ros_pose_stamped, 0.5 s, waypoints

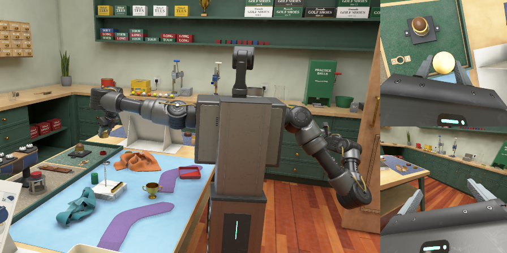R 379 -431 208, 94 34 -7, 34 -86 38, 110. L 470 728 135, 28 40 -87, 81 -58 -1, 52. Base. Camera -1194 164 654, 96 3 -26, 4 -100 4
right_pose: {position: {x: 0.3792, y: -0.4315, z: 0.2076}, orientation: {x: 0.683, y: 0.261, z: 0.682, w: 0.015}}
right_gripper: {position: 0.1100}
left_pose: {position: {x: 0.4696, y: 0.7276, z: 0.1351}, orientation: {x: -0.862, y: -0.441, z: -0.222, w: 0.118}}
left_gripper: {position: 0.0516}
base: {forward: 0.0000, left: 0.0000, turn_left: 0.000}

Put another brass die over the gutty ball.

right_pose: {position: {x: 0.3791, y: -0.4322, z: 0.2072}, orientation: {x: 0.683, y: 0.261, z: 0.682, w: 0.015}}
left_pose: {position: {x: 0.4573, y: 0.8654, z: 0.1246}, orientation: {x: -0.845, y: -0.463, z: -0.232, w: 0.130}}
left_gripper: {position: 0.0430}
